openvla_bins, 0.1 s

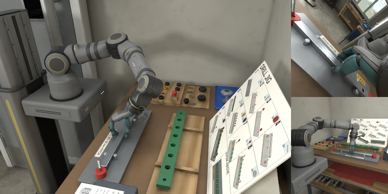R -84 133 809, 4 89 46, -98 -6 20, 22, tips 14 22 105, 20 57 105, 5 56 105. Base. Camera 534, -4 -88 -48

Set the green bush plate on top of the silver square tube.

128 128 128 128 128 128 84 127 128 128 128 128 128 128 128 128 128 128 128
